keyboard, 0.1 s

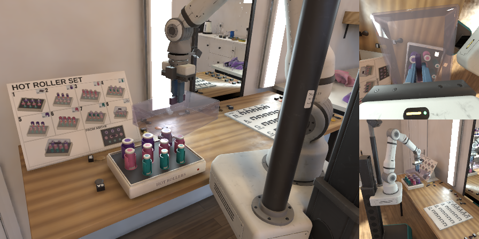R 2 299 834, 0 100 1, 74 0 -67, 13. Base. Camera 533, 1 41 91, 100 -3 0

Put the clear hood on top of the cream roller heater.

> a15 f1 s19 e3 x13
